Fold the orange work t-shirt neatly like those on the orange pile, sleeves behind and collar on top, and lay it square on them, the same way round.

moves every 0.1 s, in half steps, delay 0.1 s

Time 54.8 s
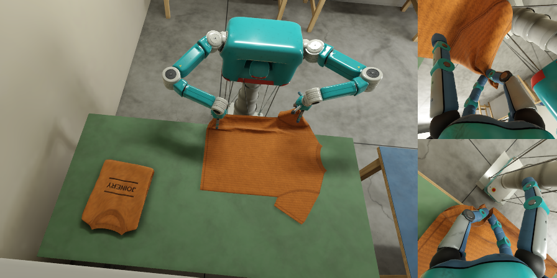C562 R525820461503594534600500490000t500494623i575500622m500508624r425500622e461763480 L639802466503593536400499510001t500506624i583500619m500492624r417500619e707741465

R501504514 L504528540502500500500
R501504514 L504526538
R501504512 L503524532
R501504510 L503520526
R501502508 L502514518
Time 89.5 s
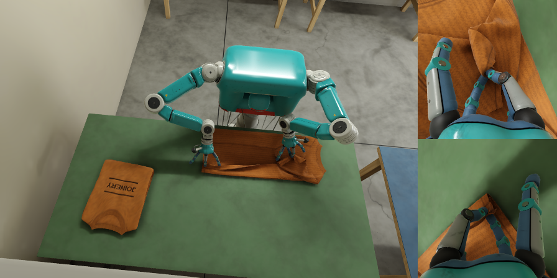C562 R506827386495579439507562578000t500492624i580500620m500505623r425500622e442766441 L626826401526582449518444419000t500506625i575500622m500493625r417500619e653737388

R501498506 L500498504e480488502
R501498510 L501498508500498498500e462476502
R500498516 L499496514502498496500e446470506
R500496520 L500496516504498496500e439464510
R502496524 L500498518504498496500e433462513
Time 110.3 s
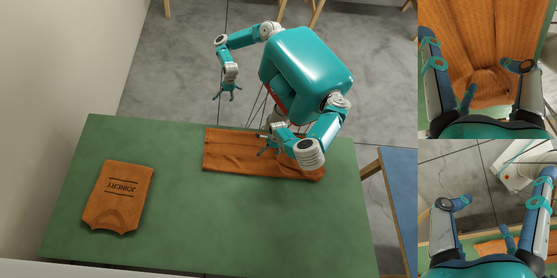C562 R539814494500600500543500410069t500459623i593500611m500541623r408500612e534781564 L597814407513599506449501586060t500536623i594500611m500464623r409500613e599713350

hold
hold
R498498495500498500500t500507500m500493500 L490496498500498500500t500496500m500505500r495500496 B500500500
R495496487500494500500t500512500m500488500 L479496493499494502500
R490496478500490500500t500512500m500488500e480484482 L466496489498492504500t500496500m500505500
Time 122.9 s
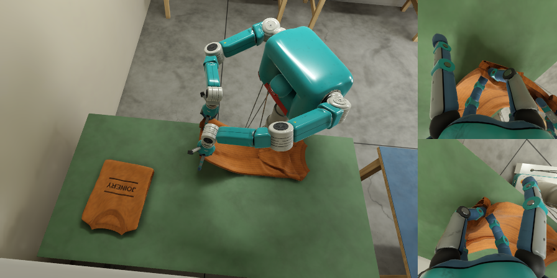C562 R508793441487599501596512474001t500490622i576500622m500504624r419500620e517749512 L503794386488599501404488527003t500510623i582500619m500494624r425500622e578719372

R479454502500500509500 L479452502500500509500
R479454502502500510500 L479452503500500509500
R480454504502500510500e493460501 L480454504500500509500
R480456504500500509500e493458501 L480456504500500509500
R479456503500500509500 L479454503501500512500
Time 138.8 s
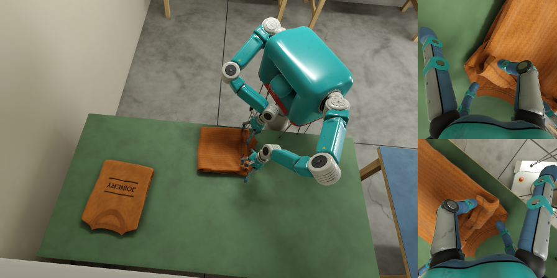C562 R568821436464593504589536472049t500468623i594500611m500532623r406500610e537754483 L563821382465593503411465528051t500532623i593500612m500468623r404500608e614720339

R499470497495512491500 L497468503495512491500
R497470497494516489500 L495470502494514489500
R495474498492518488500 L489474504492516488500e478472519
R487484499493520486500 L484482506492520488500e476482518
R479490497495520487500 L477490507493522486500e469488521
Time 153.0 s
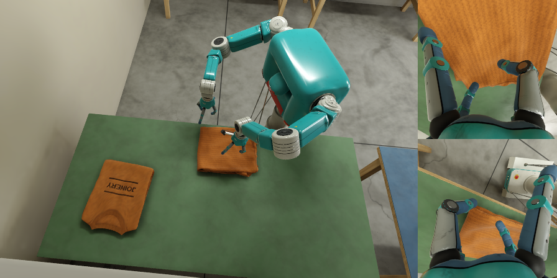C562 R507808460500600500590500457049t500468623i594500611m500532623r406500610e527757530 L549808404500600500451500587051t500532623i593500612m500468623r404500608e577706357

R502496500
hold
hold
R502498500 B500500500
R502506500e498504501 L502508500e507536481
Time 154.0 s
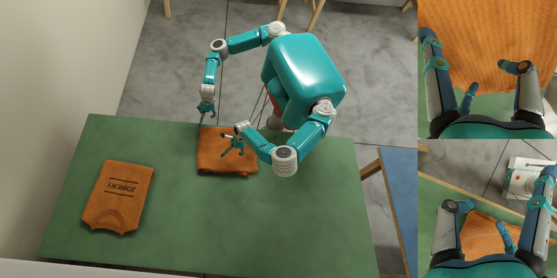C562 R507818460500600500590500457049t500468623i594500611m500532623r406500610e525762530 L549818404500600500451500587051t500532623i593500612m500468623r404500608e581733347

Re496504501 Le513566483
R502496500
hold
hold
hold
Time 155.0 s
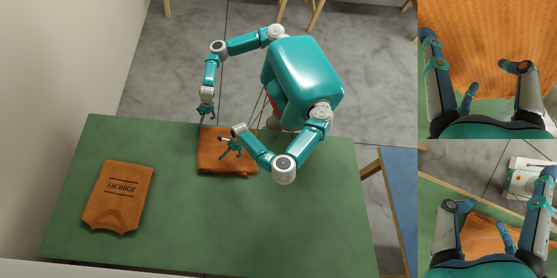C562 R507819459500600500591500459051t500468623i594500611m500532623r406500610e525762528 L543818401500600500442500582052t500533623i593500612m500468623r404500608e583741346

R498492485500494500500 L455490480500474500500
R496494483500492500500 L454492480500474500500
R496496483500492500500 L451492481500474502500
R496496483500492500500 L451494481500474502500
R496494483500494502500 L451494481500474500500
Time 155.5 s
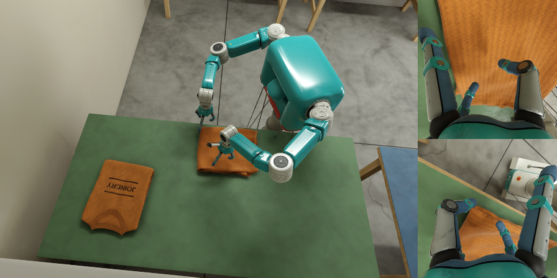C562 R505818454501600501594500466051t500467623i594500611m500532623r406500610e525761523 L530817396500600500424500565052t500533623i593500612m500468623r404500608e580741348

R496494483500494502500 L451496481500474500500
R498496483498492500500 L451496483500474502500
R499498481499492498500 L453496484500476500500
R497498481499494498500 L453496484500478498500
R497498481499494498500 L450500485499478498500
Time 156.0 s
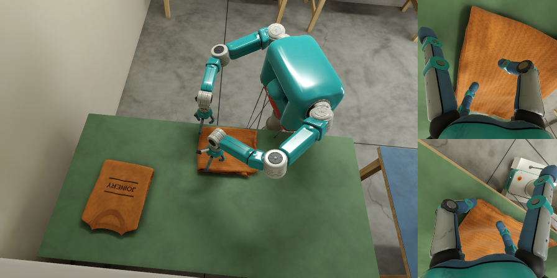C562 R504818449501600500596499472051t500467623i594500611m500532623r406500610e527760518 L517817391501600500411501546052t500533623i593500612m500468623r404500608e575743353

R497500481499492496500 L448502487499478496500
R497500481499492496500 L450502487499480496500
R499500479499494496500 L450502485499480498500
R499500481501494496500 L456504487497480497500
R500502484500494498500 L459504490499482498500
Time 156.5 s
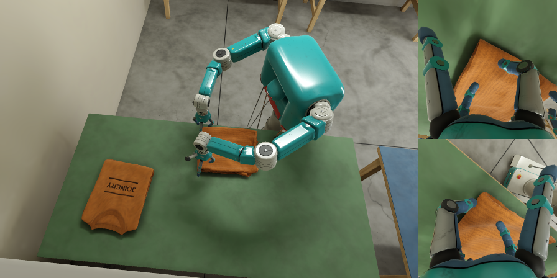C562 R503818444506600500597494478051t500467623i594500611m500532623r406500610e529759510 L503818387506600500404506527052t500533623i593500612m500468623r404500608e566747365

R500502485499496498500 L469502492499486498500
R501500490499498498500 L479500495498490500500
L490498498
L498498500
L500496500500500500500
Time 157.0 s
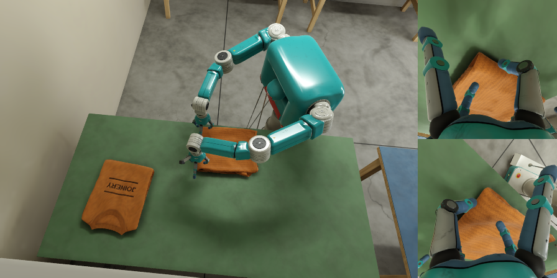C562 R503819441507600499598493480051t500467623i594500611m500532623r406500610e531759506 L498819386507600499402507520052t500533623i593500612m500468623r404500608e563749372

hold
hold
hold
hold
R500502500 L502502499
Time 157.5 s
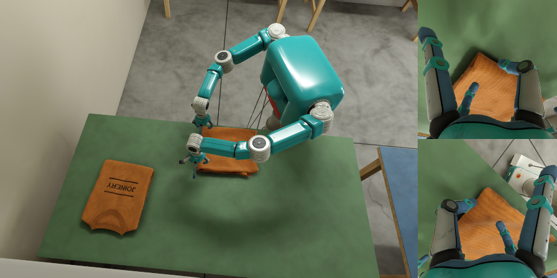C562 R503819441507600499598493480051t500467623i594500611m500532623r406500610e531759507 L497819386507600500402507520052t500533623i593500612m500468623r404500608e563749372

R498506501 L504508499
R498510501 L504514499
R498514501 L504518499
R498520500 L504522501
R498522500 L502524500
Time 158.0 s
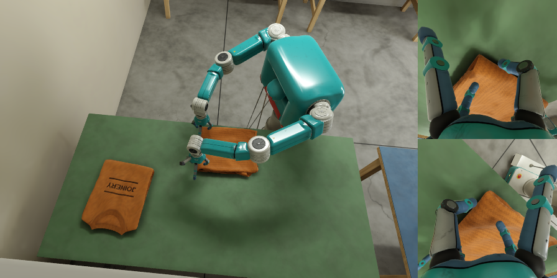C562 R502823441507600499598493480051t500467623i594500611m500532623r406500610e532761505 L498824386507600499402507520052t500533623i593500612m500468623r404500608e563752372

R500522500 L502524500
R500522500 L502524500
R502520500 L502522500
R502518500 L502520500
R502514500 L502514500
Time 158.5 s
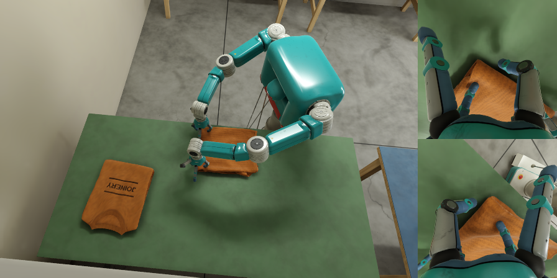C562 R501829441507600499598493480051t500467623i594500611m500532623r406500610e534764503 L498831386507600500402507520052t500533623i593500612m500468623r404500608e563756375

R502510500 L502508500
R502504500 L500504500
Lm500499501
L502498500
hold
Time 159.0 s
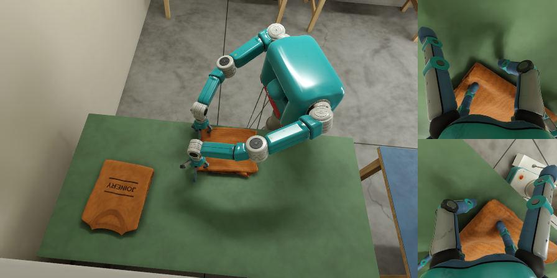C562 R501831441507600499598493480051t500467623i594500611m500532623r406500610e534765503 L498832386507600500402507520053t500533623i593500612m500467623r404500608e562757376

Rm500501500
hold
hold
R502500500 L502500500
R502504500 L502502500
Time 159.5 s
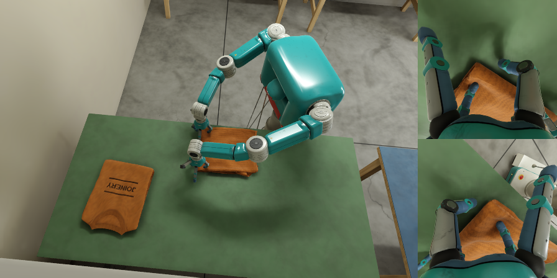C562 R501831441507600499598493480051t500467623i594500611m500533623r406500610e534765503 L498832386507600500402507520052t500533623i593500612m500467623r404500608e563757376

R502506500 L502504500
R502504500 L502506500
hold
hold
hold
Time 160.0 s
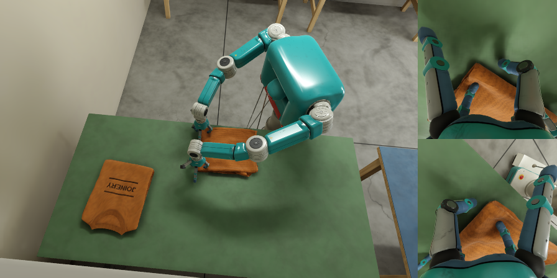C562 R502832441507600499598493480050t500467623i594500611m500532623r406500610e535765503 L498833386507600499402507520052t500533623i593500612m500468623r404500608e562758376

Rm500502501 Lm500499500
Rt500505500i503500498m500496500r498500498 Lt500495500m500505500
R500502500 L500502500
Lt500495500
Rt500505500m500496500 Lt500495500
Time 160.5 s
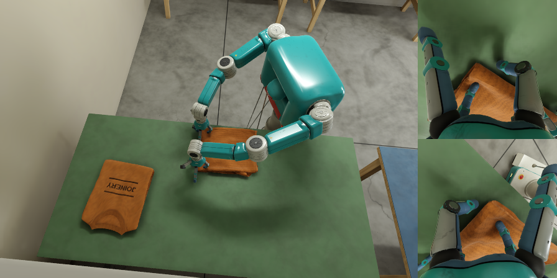C562 R502832441508600499598492480044t500472623i596500609m500530623r406500611e535765502 L498833386508600499402508520046t500528623i593500612m500469623r404500608e562758377

Rt500505500 Lt500495500m500505500
Lt500495500
Rt500505500 Lt500495500m500500501
Rt500505500m500496500 Lt500495500m500499500
Rm500499500 Lt500495500
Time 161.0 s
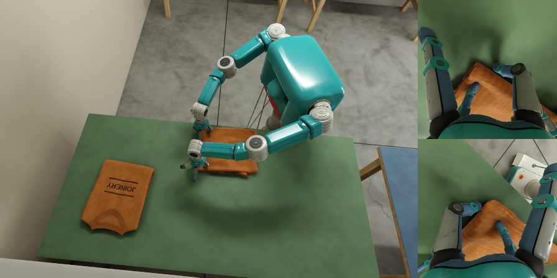C562 R502832441508600499598492480037t500479623i596500608m500530623r406500611e535765502 L498833386508600499402508520038t500521623i593500612m500469623r404500608e562758377

Rt500505500m500501500 Lt500495500
Rt500505500 Lt500495500
Rt500505500 Lt500495500
Rt500505500m500501501 Lt500495500m500499500
Rt500505500m500501501 Lt500495500
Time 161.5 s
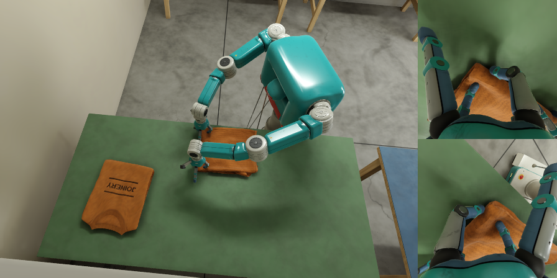C562 R502832441508600499598492480031t500486623i596500608m500531622r406500611e535765502 L498833386508600499402508520032t500513623i593500612m500468623r404500608e562758377

Rt500505500 Lt500495500
Rt500505500m500501501 Lt500495500m500499501
Rt500505500 Lt500495500
Rt500506500 Lt500495500m500499501
Rt500506500 Lt500494500
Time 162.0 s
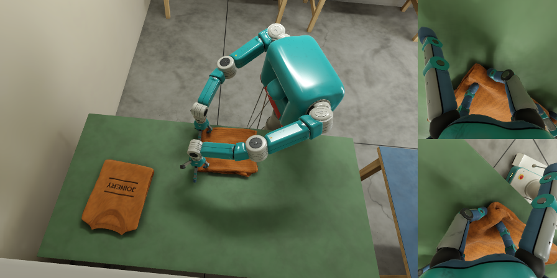C562 R502832441508600499598492480025t500492624i596500608m500531623r406500610e535765502 L498833386507600499402507520026t500507624i593500612m500468623r404500608e562758377

Rt500506499 Lt500494499
Rt500507499 Lt500493499
Rt500508495i499500501m500490498 Lt500487492i502500498m500518495r501500501
Rt500519486i496500504m500471488r501500500 Lt500477481i500500499m500535483r504500503
Rt500528474i495500504m500457474r503500503 Lt500471471i497500502m500546470r505500505
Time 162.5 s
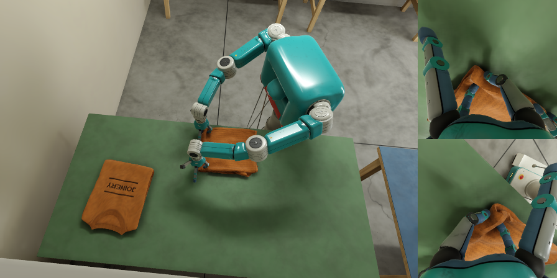C562 R501832441508600499598492480010t500503620i595500609m500526621r406500611e535765502 L498833386507600499402507520005t500494619i592500613m500476620r405500609e562758377

Rt500525475i495500504m500460471r505500504 Lt500477477i496500503m500538474r505500504
R503502503t500522479i495500504m500464474r505500504 L502500499t500478479i497500502r505500504
R506500501i495500504m500464475r505500504 L504498499i498500501r505500504
R506500501i494500504r505500503 L507498498m500536475r505500504
R506500500i494500504 L509500498i501500499r506500504
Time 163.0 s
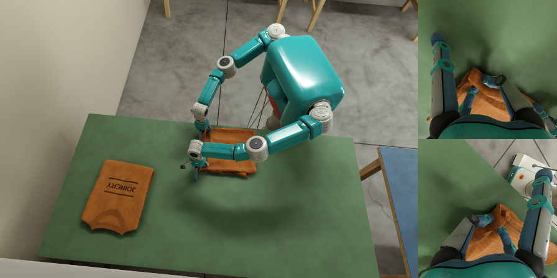C562 R502832441507600499598493480003t500506618i588500615m500523620r413500616e534765503 L499834386507600500402507520003t500494619i583500619m500477620r411500615e563757375

R508502500i495500503 L509500498t500477478
R508502500i494500503r505500503 L509500498i503500498
R508500500i495500503r506500503 L509500496r504500502
R508500500i495500503r506500503 L509500496m500537474r505500503
R510502501i495500502r504500502 Lt500477477r505500503
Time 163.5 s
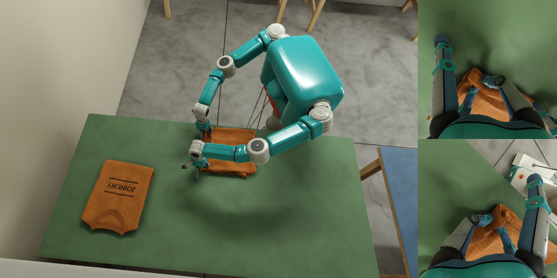C562 R503832441507600499598493480003t500506618i580500620m500523620r420500620e534765504 L500834386507600500402507520003t500493619i582500620m500477620r417500618e564757372

R510502501i497500501r504500502 L507500496r505500503
R508500500r504500502 L509500496r503500502
R508500500i498500501 L509500496r502500501
R508502500 L509500496
R508502502 L509500498r501500500
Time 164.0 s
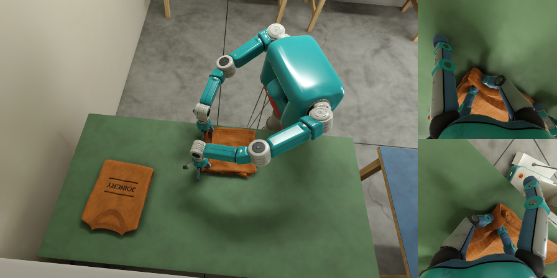C562 R505832440507600499598493480003t500506618i576500622m500522620r423500621e534766504 L502834385507600500402507520003t500493619i582500619m500477620r420500620e565756370

R508500502 L509500496
R510502501 L509500496r502500501
R510502501 L509500496r504500502
hold
R506502501
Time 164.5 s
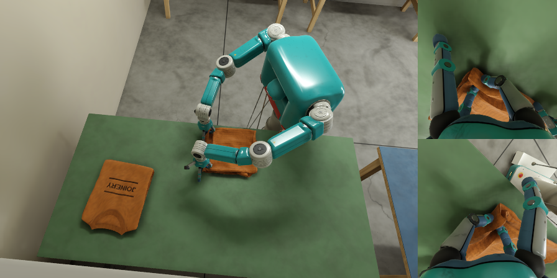C562 R507832440507600499598493480003t500506618i575500622m500522620r424500622e534766505 L503833385507600500402507520003t500493619i582500619m500477620r421500620e566756368

L504500499
hold
hold
hold
R503496503 L503494497
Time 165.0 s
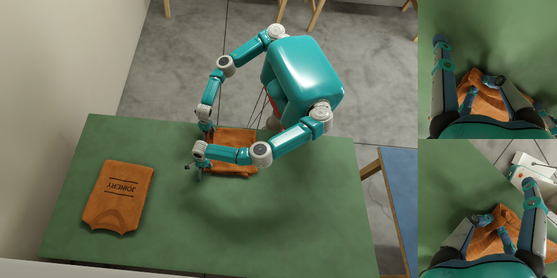C562 R507832440507600499598493480003t500506618i575500622m500523620r424500622e534766505 L503834385507600500402507520003t500493619i582500619m500477620r421500621e566756368

R503490503 L503488497
R504482501 L502480499
R504476501 L502474499
R504470501 L504468499
R504468501m500464474 L506466501r502500501
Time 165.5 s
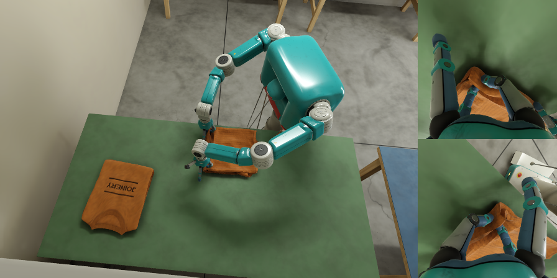C562 R507828440507600499598493480002t500506618i575500622m500522620r424500622e532764506 L504829385507600500402507520003t500493619i583500619m500477620r422500621e567753366

R504466501501500502500 L506464500500500502500
R506466500501500504500 L504464499501500504500
R508466500 L506464500501500504500
R508466502501500504500t500522478 L508466500501500504500
R508466502501500504500 L508466500501500504500
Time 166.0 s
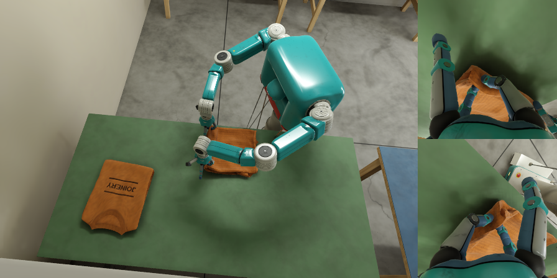C562 R509820440504600500598496480002t500506618i575500622m500522620r424500622e530760508 L505820385504600500402504520003t500493619i583500619m500477620r423500621e569747361

R508466500501500504500 L508466500501500504500
R508468500499500504500 L508468500499500504500
R508472500499500504500 L509472498499500504500
R508478500 L508478500
R506482500501498502500 L506484500
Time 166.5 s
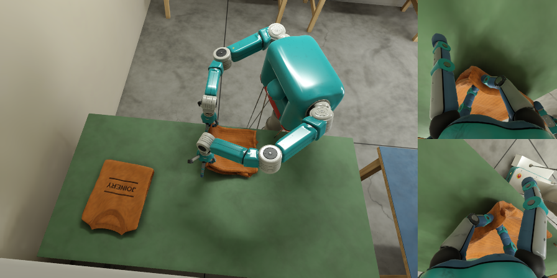C562 R510812440501600500598499480002t500506618i575500622m500522620r424500622e528756510 L507813384501600500402501520003t500494619i583500619m500477620r423500621e572743357

L504490501
L502494500
L502496500500500502500
hold
hold
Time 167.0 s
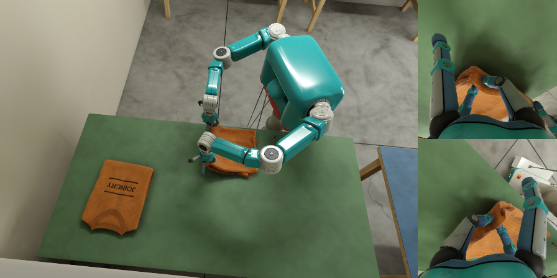C562 R510811440500600500598500481002t500506618i575500622m500522620r424500622e528756510 L507812384500600500402500520003t500494619i583500619m500477620r423500621e572742356

hold
R504490501500500502500 L502490499
R506480500 L506482500501500502500
R508470500501500504500 L510470501501500504500
R512464501501500504500 L513464499501500504500
R514458501500500506500 L513458499500500506500
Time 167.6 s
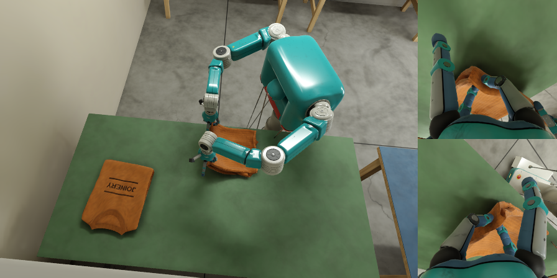C562 R512807440498600501598502481002t500506618i575500622m500522620r424500622e528753510 L508808384498600500402498520003t500494619i583500619m500477620r423500621e574739354

R515456500500500506500 L515456500500500506500
R515452500500500506500 L515452500500500506500
R515454500500500506500 L515452500500500506500
R515454500500500506500 L515454500500500506500
R516454500500500506500 L515454500500500506500
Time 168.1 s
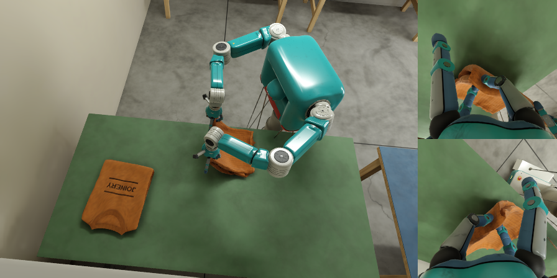C562 R515796440492600501598508480002t500506618i575500622m500522620r424500622e527747511 L511796384492600501402492520003t500494619i583500619m500477620r423500621e579733349

R516454500500500506500e499482496 L515454500500500506500
R515452500500500506500 L515452500500500506500e519470488
R512452501500500506500 L515452498500500506500
R515452500500500506500t500523478 L515452500500500506500
R516456500502500507500 L515456500500500506500
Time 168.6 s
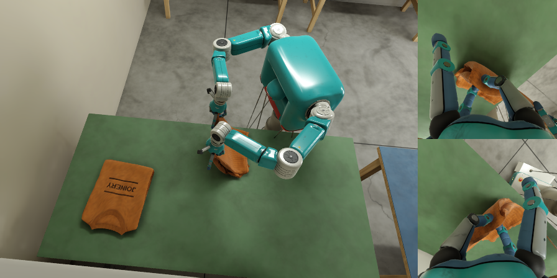C562 R518784439486599501597513480002t500506619i575500622m500522620r424500622e527740510 L515784384486599501403486520003t500494619i583500619m500477620r423500621e585726346

R515454500502500507500m500464474e503454497 L515454500500500506500e510490494
R515454500500500506500e504452499 L515452500500500506500e521478491
R514452501500500508500e506450501 L515452498502500509500
R515452500500500508500e508448500 L515452500502500509500
R515454500502500509500 L515454500500500508500
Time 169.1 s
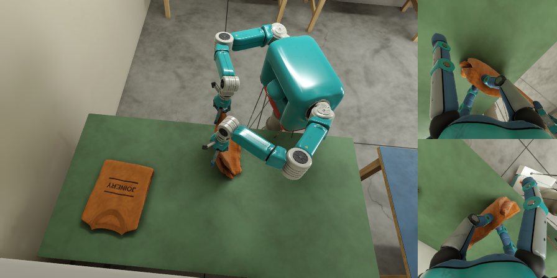C562 R522772439480598502596520480002t500506619i575500622m500522620r424500622e528727510 L518773383480598502404480519003t500494619i583500619m500478620r423500621e590721343

R515454500502500509500 L513452499500500508500
R515454500500500508500e511460497 L515454500500500508500t500476476
R515452500500500508500e515448500 L515452500502500509500
R515454500502500509500e515456498 L516454500502500509500
R515454500502500509500e517456496 L515454500500500508500
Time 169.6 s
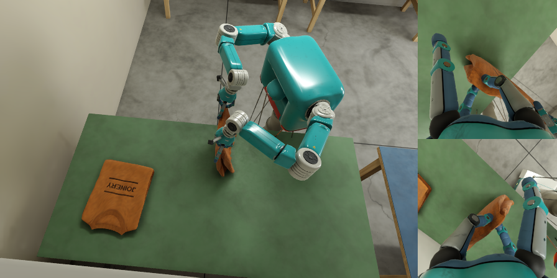C562 R525760439472596503594528480002t500505619i575500622m500522620r424500622e532716508 L521760383472596503406472519003t500494619i583500619m500478620r423500621e596716341

R515454500500500508500t500524477e521450499 L515454500500502508500
R514452501500500508500e519456499 L515452500500500508500
R515454500502500509500e517468496 L515452500500500508500
R515454500502500509500e522462495 L513452499502500509500
R515456500502500509500e527454499 L513456499502500509500
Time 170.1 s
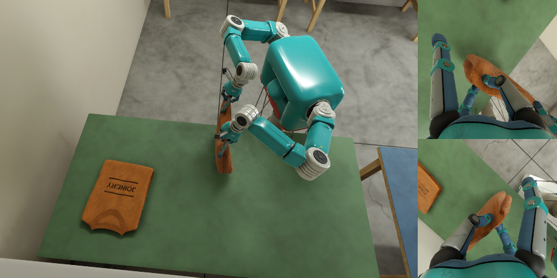C562 R528748438465593504591536481002t500506619i575500622m500522620r424500622e537704507 L524748383464593503409465519003t500494620i583500619m500478620r423500622e601712340

R513456499500500508500t500524476e525460500 L513458499500500508500
R513460499500498506500 L513460499500500508500
R508468500500500506500 L510468501
R506478500 L506478500501500504500
R506488501500500502500 L504486499
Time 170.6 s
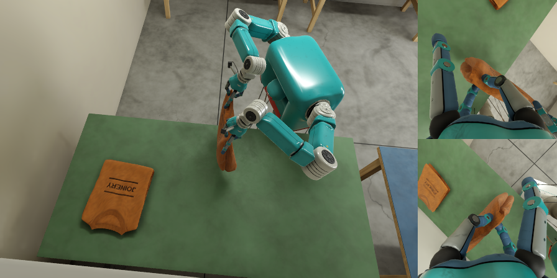C562 R531738438458591504589541481002t500505619i575500622m500522620r424500622e542697507 L526739383459591504411459519003t500494620i583500619m500478620r423500622e605710339

R504494501
hold
hold
hold
hold
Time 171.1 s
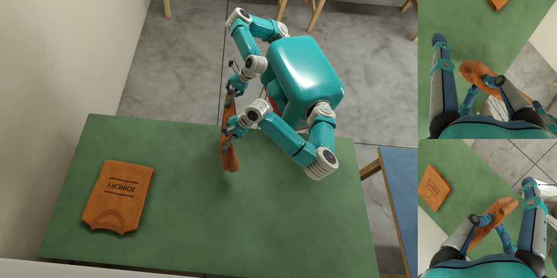C562 R531738438458591504589542481002t500505619i575500622m500522620r424500622e542697507 L527738382458591504411458519003t500494620i583500619m500478620r423500622e605710339

hold
hold
hold
hold
hold
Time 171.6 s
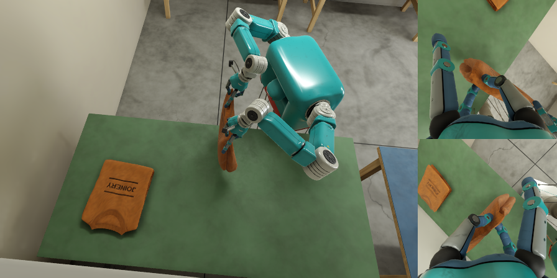C562 R531738438458591504589542481002t500505619i575500622m500522620r424500622e542697507 L527738382458591504411458519003t500494620i583500619m500478620r423500622e605710339

hold
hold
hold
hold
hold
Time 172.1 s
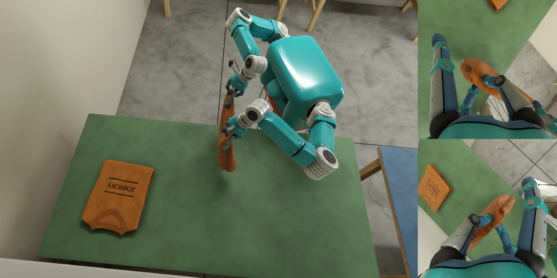C562 R531738438458591504589542481002t500505619i575500622m500522620r424500622e542697507 L527738382458591504411458519003t500494620i583500619m500478620r423500622e605710339

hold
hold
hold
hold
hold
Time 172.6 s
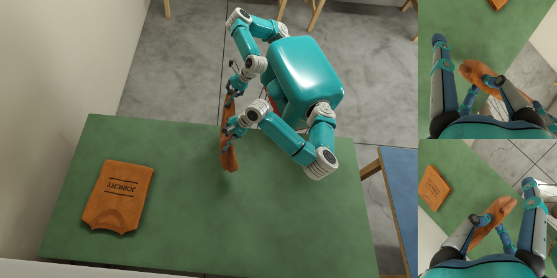C562 R531738438458591504589542481002t500505619i575500622m500522620r424500622e542697507 L527738382458591504411458519003t500494620i583500619m500478620r423500622e605710339

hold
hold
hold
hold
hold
